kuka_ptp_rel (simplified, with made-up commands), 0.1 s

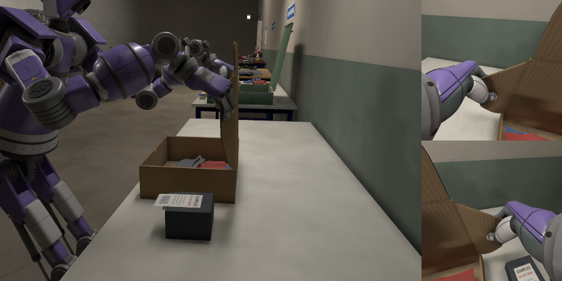R joints 76 47 -35 96 47 -72 70, 639 -239 1089, 28 49 -83, 88 -48 1, 0, tips 14 38 124, 21 51 124, 4 53 127, -13 55 123. L joints 66 21 -3 95 27 -89 48, 641 228 1088, 27 -50 -83, -88 -47 0, 0, tips 14 -38 124, 21 -51 125, 4 -53 125, -13 -54 122. Torso joints 466. Base. Camera 685 -1187 1251, -9 96 -25, 100 9 1

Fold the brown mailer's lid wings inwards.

R: PTP_REL {A1 -0.43, A2 -0.15, A3 -0.12, A4 1.57, A5 -2.10, A6 -1.22, A7 3.01}
L: PTP_REL {A1 -0.49, A2 -0.42, A3 -0.32, A4 1.36, A5 -1.99, A6 -0.81, A7 2.26}
L: GRIP(0.6)
